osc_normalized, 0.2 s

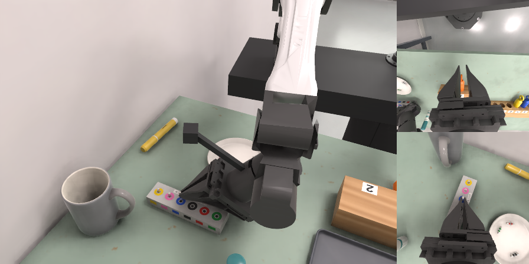R 550 -399 44, 10 -65 -75, -99 -16 0, 4. L 272 -19 110, 0 -1 -100, -1 100 -1, 14. Camera 862 -247 489, -70 -28 -66, -35 94 -3

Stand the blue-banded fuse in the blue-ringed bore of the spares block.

[0.010, 0.001, -0.004, 0.001, -0.006, 0.000, 0.95, 0.000, 0.000, 0.000, 0.000, 0.000, 0.000, 0.64]
